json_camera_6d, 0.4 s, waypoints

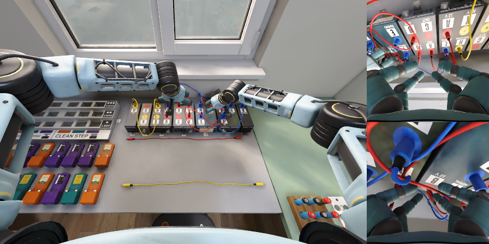R 154 -85 759, -20 15 97, -89 39 -24, 32, tips 19 -24 109, 19 24 109, -19 18 131, -19 -18 131. L -27 -95 620, 9 15 98, -98 -13 11, 32, tips 19 24 109, 19 -24 109, -19 -16 131, -19 16 131. Base. Head 0 53. Camera 637, 0 -60 -80
{"right": {"position": [0.154, -0.085, 0.759], "rotation": [0.409, 0.911, -0.053, -0.890, 0.386, -0.244], "gripper": 0.032, "thumb": [0.019, -0.024, 0.109], "index": [0.019, 0.024, 0.109], "middle": [-0.019, 0.018, 0.131], "ring": [-0.019, -0.018, 0.131]}, "left": {"position": [-0.027, -0.095, 0.620], "rotation": [-0.147, 0.980, -0.133, -0.985, -0.132, 0.115], "gripper": 0.032, "thumb": [0.019, 0.024, 0.109], "index": [0.019, -0.024, 0.109], "middle": [-0.019, -0.016, 0.131], "ring": [-0.019, 0.016, 0.131]}, "base": [0.000, 0.000, 0.000], "head": [0.001, 0.925]}

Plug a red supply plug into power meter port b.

{"right": {"position": [0.148, -0.091, 0.762], "rotation": [0.601, 0.795, -0.083, -0.790, 0.576, -0.209], "gripper": 0.032, "thumb": [0.019, -0.024, 0.109], "index": [0.019, 0.024, 0.109], "middle": [-0.019, 0.018, 0.131], "ring": [-0.019, -0.018, 0.131]}, "left": {"position": [-0.027, -0.095, 0.620], "rotation": [-0.147, 0.980, -0.133, -0.985, -0.133, 0.115], "gripper": 0.032, "thumb": [0.019, 0.024, 0.109], "index": [0.019, -0.024, 0.109], "middle": [-0.019, -0.015, 0.131], "ring": [-0.019, 0.016, 0.130]}, "base": [0.000, 0.000, 0.000], "head": [0.001, 0.925]}
